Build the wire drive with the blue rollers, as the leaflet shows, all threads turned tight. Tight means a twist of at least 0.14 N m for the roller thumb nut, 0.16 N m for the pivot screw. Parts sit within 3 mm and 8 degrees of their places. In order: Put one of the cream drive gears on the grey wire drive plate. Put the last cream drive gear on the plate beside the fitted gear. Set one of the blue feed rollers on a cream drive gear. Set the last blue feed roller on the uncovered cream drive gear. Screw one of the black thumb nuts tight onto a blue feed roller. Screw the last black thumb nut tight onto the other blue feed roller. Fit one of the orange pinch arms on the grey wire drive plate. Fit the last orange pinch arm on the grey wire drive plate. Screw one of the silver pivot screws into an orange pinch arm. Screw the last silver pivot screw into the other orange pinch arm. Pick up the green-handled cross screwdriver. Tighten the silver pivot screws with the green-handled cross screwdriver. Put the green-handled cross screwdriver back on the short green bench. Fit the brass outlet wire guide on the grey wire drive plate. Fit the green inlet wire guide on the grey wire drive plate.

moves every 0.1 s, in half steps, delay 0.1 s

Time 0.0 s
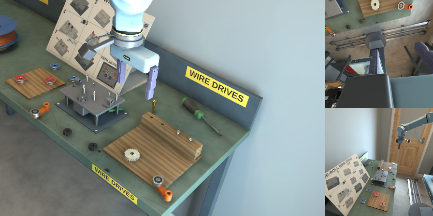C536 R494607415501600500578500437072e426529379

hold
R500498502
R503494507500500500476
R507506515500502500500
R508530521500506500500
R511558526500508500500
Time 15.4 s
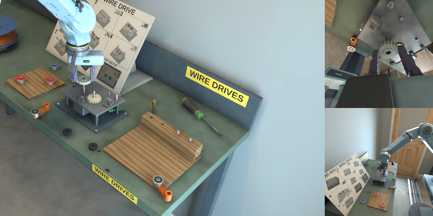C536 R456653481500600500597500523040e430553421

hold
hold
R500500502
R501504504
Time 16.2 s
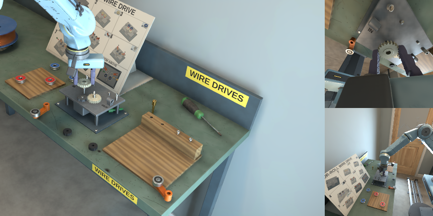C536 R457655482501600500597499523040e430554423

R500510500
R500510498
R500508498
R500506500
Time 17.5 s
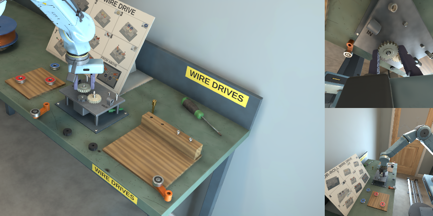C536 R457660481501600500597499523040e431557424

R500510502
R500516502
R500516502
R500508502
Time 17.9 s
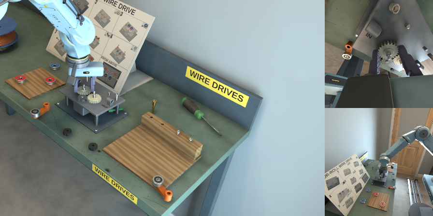C536 R457662481501600500597499523040e432558425

R500506502
hold
hold
R500502502500500500510
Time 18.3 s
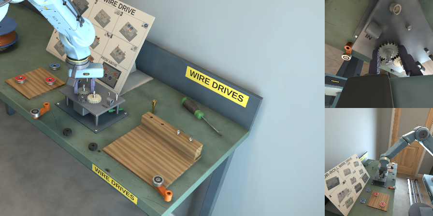C536 R457663481501600500597499523039e432558426

R500502502500500500507
hold
hold
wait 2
R498482500
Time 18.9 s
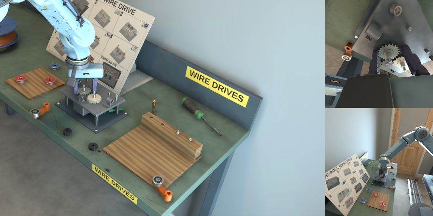C536 R457664482501600500597499523047e432559426

R495464507500500500497
R486458531
R477466559
R465480586
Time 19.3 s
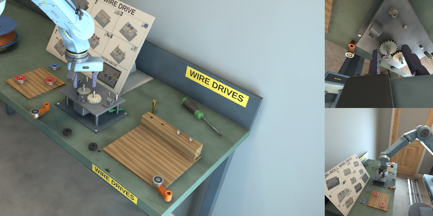C536 R455658484501600500597499523047e430557425

R458496604
R454516611500500502500
R457530606
R463542593
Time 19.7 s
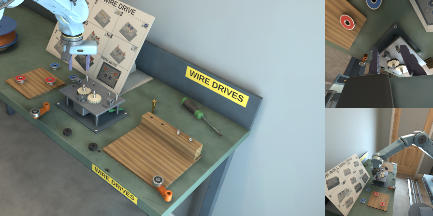C536 R447656505500600500597500523044e425568437

R467552575
R480550546
R492540524
R500522508
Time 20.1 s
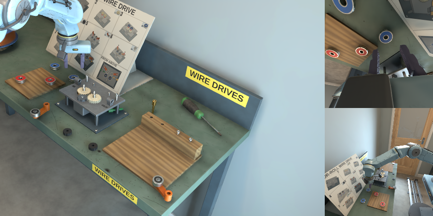C536 R440665521500600500597500523044e421586448

hold
hold
R500518498
R500534498
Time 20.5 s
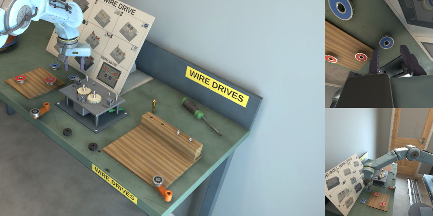C536 R440669523500600500597500523044e421589449

R500538498
R500530500
R500526500
R500524500
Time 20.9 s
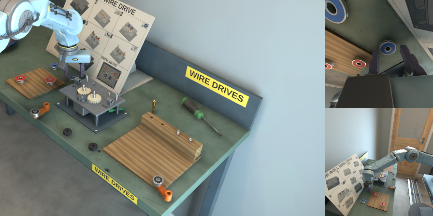C536 R440675522500600500597500523044e421592450

R502512500
R502502502
R502500502
hold
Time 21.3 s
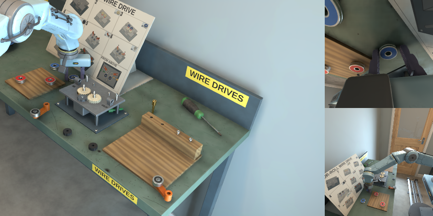C536 R440679522500600500597500523044e422594451

hold
R500500500498500500460
R500500500498500500460
R500500500500500500460
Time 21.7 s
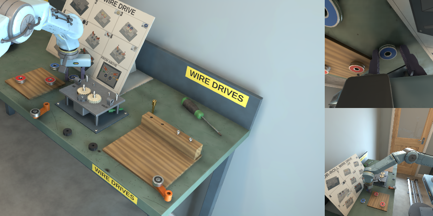C536 R440679522500600500597500523044e422595451

R500500500500500500463
hold
hold
hold
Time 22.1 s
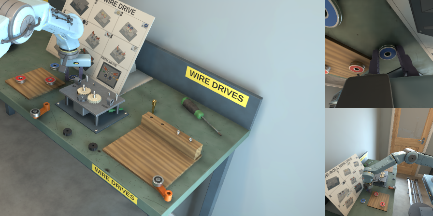C536 R441679523500600500597500523036e422595451

hold
R500484498
R501464496
R507442484
R513430471
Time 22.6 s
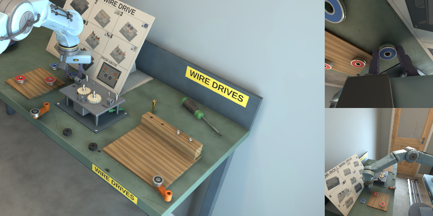C536 R440675522500600500597500523036e421592450

R521422451
R528422434
R534432420
R537442414500500500500
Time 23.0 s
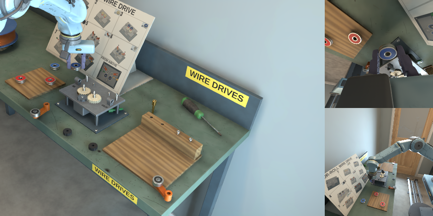C536 R446658510500600500597500523036e424574441

R539456407
R539468405
R535486414
R528504432
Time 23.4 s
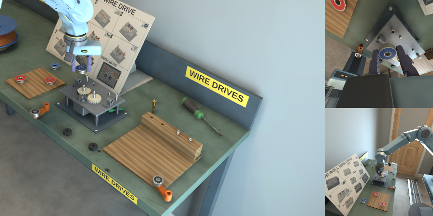C536 R454649490500600500597500523036e428557427

R518520458
R510526478
R502518491
R502506498
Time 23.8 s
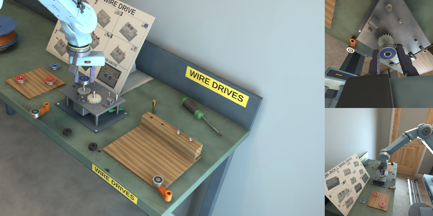C536 R457654481500600500597500523036e430554422

hold
hold
hold
R498502502
R499504504
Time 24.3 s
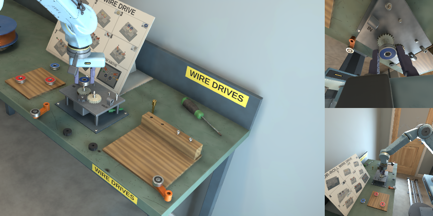C536 R457654481500600500597500523036e431554422

R498508502
R500510500
R500512500
R500512500
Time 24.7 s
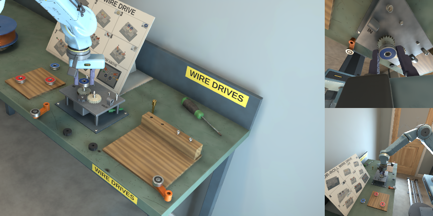C536 R457656482500600500597500523036e431555423

R500510500
R500510500
R500508500
R500504500
